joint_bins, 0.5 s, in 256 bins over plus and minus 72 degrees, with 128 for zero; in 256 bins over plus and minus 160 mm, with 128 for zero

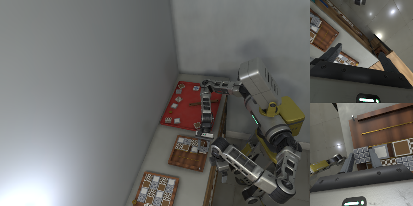R joints 63 51 -79 126 -119 60 17, 392 -73 53, 28 46 -84, 86 -52 0, 44. L joints 120 50 -92 102 -66 106 -125, 402 221 298, 0 0 -100, 0 100 0, 110. Torso joints 406. Base. Camera 649 830 1466, -2 -71 -71, -97 19 -16

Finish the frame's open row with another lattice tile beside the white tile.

126 129 127 123 128 123 123 81 128 128 128 128 128 128 128 255 128 128 128 128
